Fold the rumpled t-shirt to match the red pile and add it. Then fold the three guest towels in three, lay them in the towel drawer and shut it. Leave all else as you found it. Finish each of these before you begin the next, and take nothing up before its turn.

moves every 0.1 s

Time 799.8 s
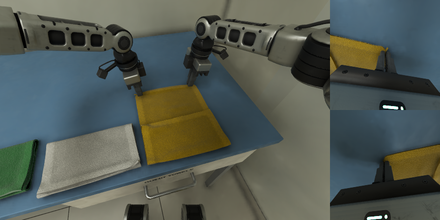C553 R524605364487599496528500404003e570537307 L475605350513599504472500596004e419525301 E500552

R501495498 L500495497
R501490496e507490499 L501490496
R502487495 L501487496
R502487496 L501487495
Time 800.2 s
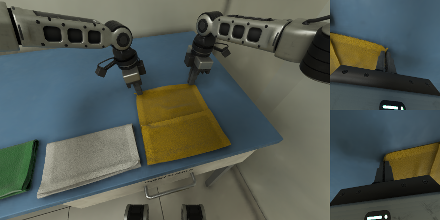C553 R524601362487599497528500404002e573534307 L475601349513599504472500596004e418523301 E500552

R501492497 L501492497
hold
L500500500
hold
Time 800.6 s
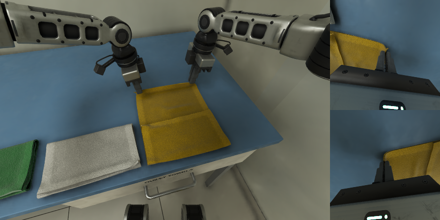C553 R525599362487599496528500404002e574533306 L476599348513599504472500596004e418522300 E500552

hold
hold
R501490496501500502500 L501490496502500499500
R502479491503500503500 L502479491504500499500
R503474489504500503500 L503474489505500499500e489480492
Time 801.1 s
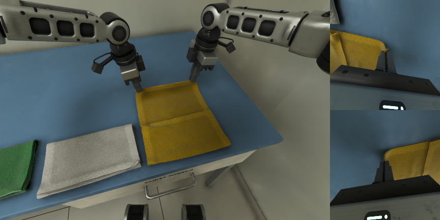C553 R525595360484599499528503404002e579531305 L476595346514599507472497596004e415519299 E500552

R503475488503500503500 L503475488505500499500
R505476482503500502500 L505476483504500500500
R507475476502500501500 L507475476
R508474473502500501500e525484486 L507474473502500501500
